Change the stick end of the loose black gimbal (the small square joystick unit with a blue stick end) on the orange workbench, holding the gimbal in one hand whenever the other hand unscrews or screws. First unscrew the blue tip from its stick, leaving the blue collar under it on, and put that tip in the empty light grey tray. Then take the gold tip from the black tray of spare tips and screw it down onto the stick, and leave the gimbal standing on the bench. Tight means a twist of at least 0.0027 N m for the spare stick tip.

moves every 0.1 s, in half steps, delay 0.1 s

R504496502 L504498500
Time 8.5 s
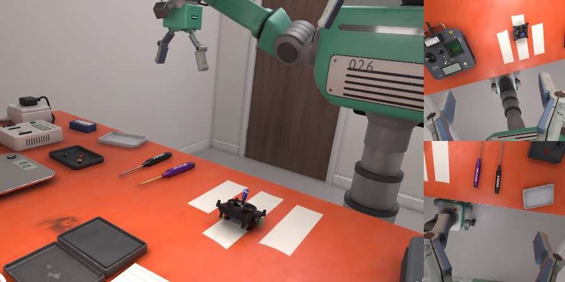C518 R483521446500600500423500564116e486465531 L552496365500600500423500564116e633426387

B500495500
R503496499 B500482500
B500467500
L490496511 B500460500
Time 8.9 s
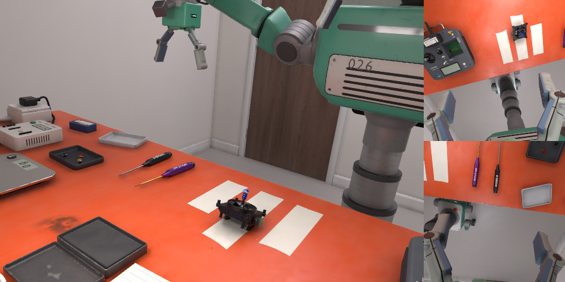C518 R481520448499600501423499564116e481465535 L549496367499600501423499564116e628426392

R486506516 B500465500
B500479499
hold
hold
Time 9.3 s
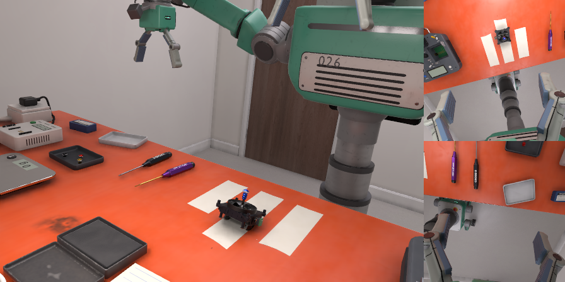C518 R467523460502600499424502565116e472465542 L535496379502600499424502565116e619426399

hold
hold
hold
hold
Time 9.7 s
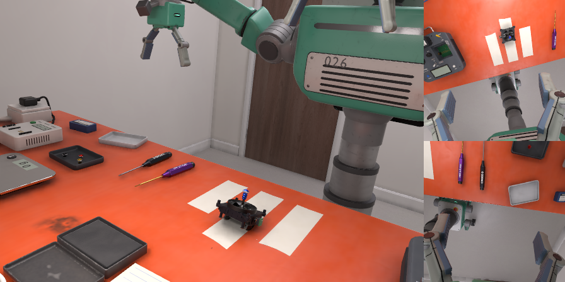C518 R473520455499600501423499564116e474464540 L542496373500600501424499564116e622425397

R497504497498500499492 L487514509497512507496 B500500500
R506506478500500500483 L488534501492526516493
R518504457 L496550489491538524500
R524502447500500500471 L498560486491546529500
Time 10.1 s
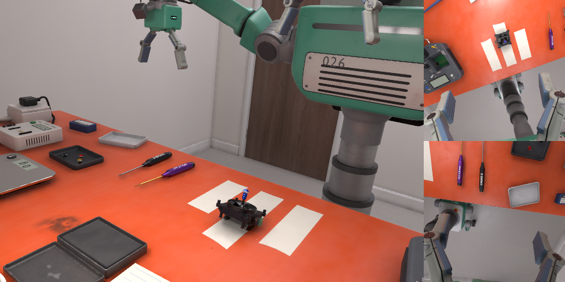C518 R473522452500600500424500564100e474462535 L538503374490599497435496576110e624425395

R524506443 L492564490489550533496
R521510441499500502487 L488566492487550533493
R520510439e497488435 L485566493487550533500
R521510437498500499487 L485566493487550532496
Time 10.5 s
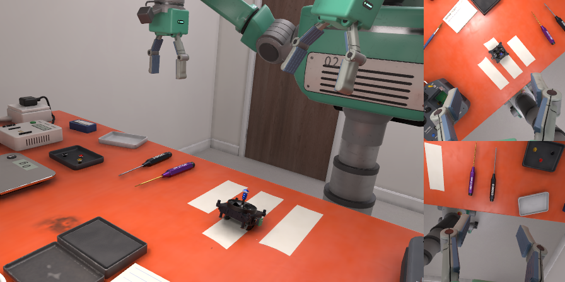C518 R477524439499600501423499564073e474457522 L536517372466594496469492595102e629427385

R522510438 L485568493487552532500
R522510439498500499489 L487566494487552533497
R523508442 L489566495488550534500
R521508446500500500491 L487566494488550534496
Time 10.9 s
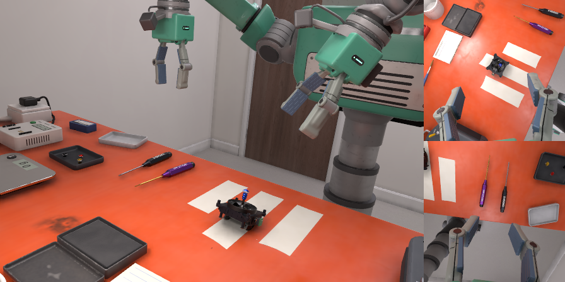C518 R481527426501600500424500564051e475455508 L532532370445584505507499600095e631435369

R516506450e504502444 L487566494487550532500
R515508454499500502493e501506450 L487566494487550532500
R515506458497500501500 L488562497490548531500
R515504463498500499494 L491556496491542529496
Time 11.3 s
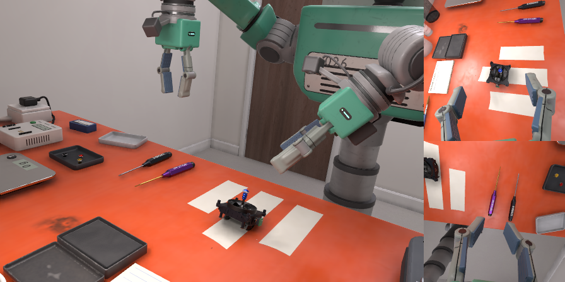C518 R484530416500600500424500564034e476454498 L529546369433571521541512590091e633457347

R515504467 L494548495491536524500
R513502471500500500496 L495540497493532521500
R511502476 L496532498494526517500
R509502480 L499526497496520514500
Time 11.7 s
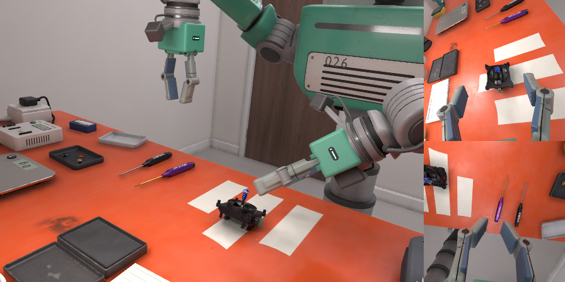C518 R486531409501600500424500564024e478455491 L527556368429562534559525577087e640485333

R506500487 L500512500496512509500
L502502501498504504497
L501494503499500502497
hold
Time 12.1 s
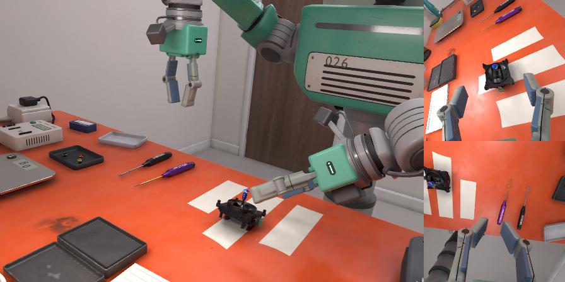C518 R487531407501600500424500564024e478455489 L527558368428559537562529573087e642492331

hold
L501498503
hold
hold
hold
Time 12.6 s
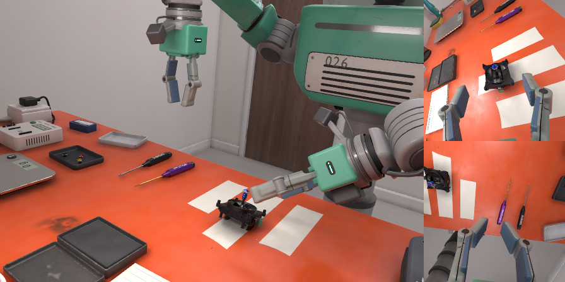C518 R487531407501600500424500564024e478455489 L527558368428559537561529574084e642492331

hold
R503494503 L503494503
hold
L503494503
R504496502
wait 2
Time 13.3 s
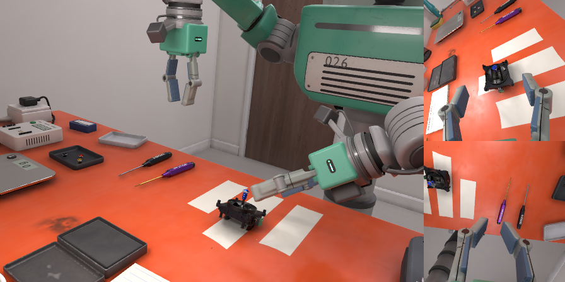C518 R487531408501600500424500565024e479454490 L527557368428559537561529574084e642491332

L493516506500500500497
L482536509501500498496
L477544511
L477534511
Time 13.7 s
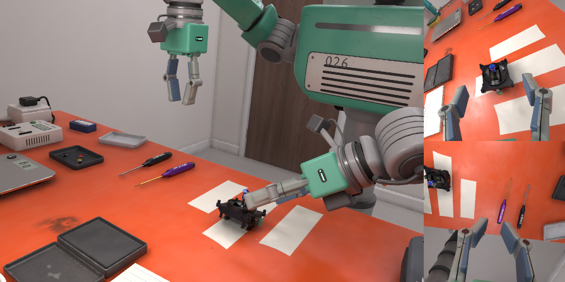C518 R487531407501600500424500564024e479454490 L524564369429560537562528574080e638495332

L482524511
L486516511
L490510508
L490506507
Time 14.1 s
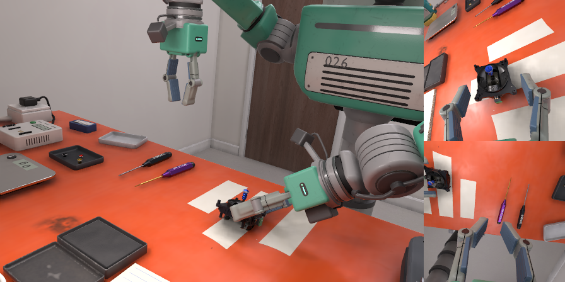C518 R487531408501600500424500564024e479454490 L520568371429560537562528574080e633498333

hold
hold
hold
L502498501499500502460
L502498501499500502460
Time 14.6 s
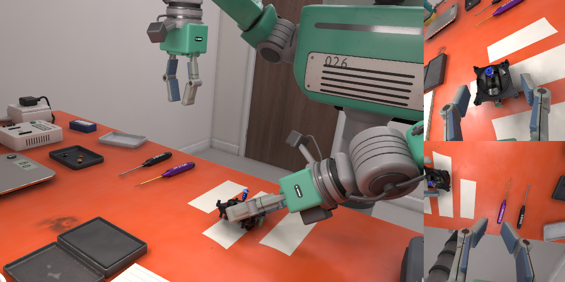C518 R487531408501600500424500564024e479454490 L519569372429560537562528574080e632498334

L504498502500500500460
L504496502500500500460
L504496502500500500460
L502496501500500500490
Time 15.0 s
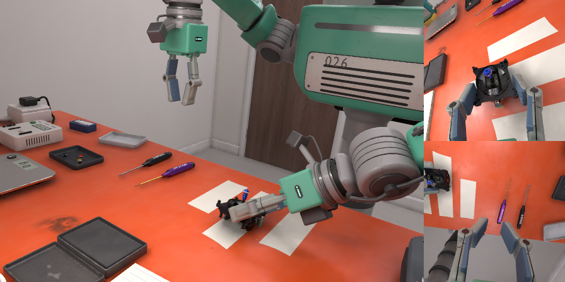C518 R487531408501600500424500565024e479454490 L519569372429560537562528574058e632498334

L502496501500500500490
L501496503500500500490
hold
hold
hold
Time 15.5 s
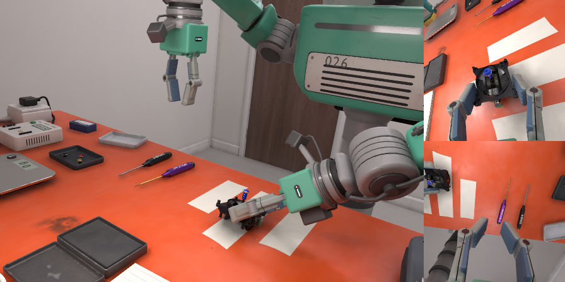C518 R487531408501600500424500564024e479454490 L519569372429560537562528574058e632498334

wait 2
R513500486500522500500 L501476503504502495500
R524502467500548500497e519496458 L497456505510504489500e503514499
R537504449499570502500e530492439 L486454511515508483500
R543508441499582502496e540490428 L477466516516510481500
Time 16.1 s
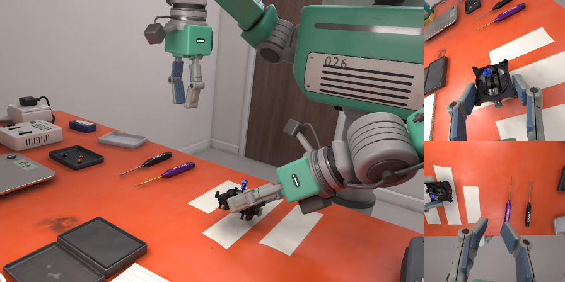C518 R491532402500600500446500584021e482453483 L517563373435563543566519573058e631500334

R547508436500590500500e549488423 L473478520515508483500
R547508438500590500500e552492425 L476486519514506484500
R544510443500582500500e550498431 L478492519510506487500
R541516449498570499500e545504437 L483492514509504491500
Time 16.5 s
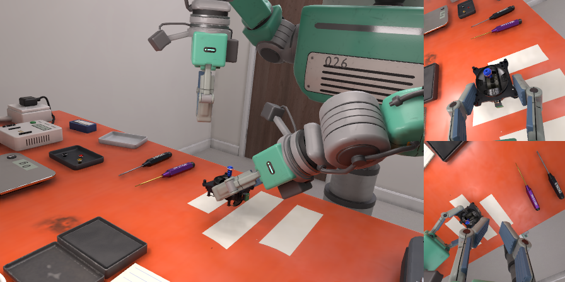C518 R501534388500600500506500600020e493450468 L512560376445565553571503570058e623503337

R535526457498552499500e534512445 L491494509504502495500
R531532466497532501500e525520452 L498496504
R525534479499516502500 L502496501500500500500
R517528488
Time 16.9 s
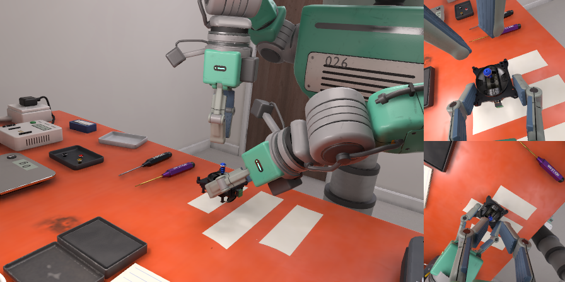C518 R507541380500600500533500594020e500452459 L510560377447565554572500570058e621503338

R509516495
hold
hold
hold
hold
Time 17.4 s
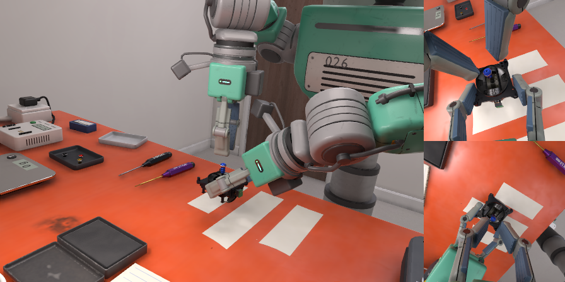C518 R508544380500600500533500594020e500453457 L510560377447565554572500570058e621503338

R502510501
R500524500 L501496503499500502500
R500526500
R500518500 L500498500499500502500
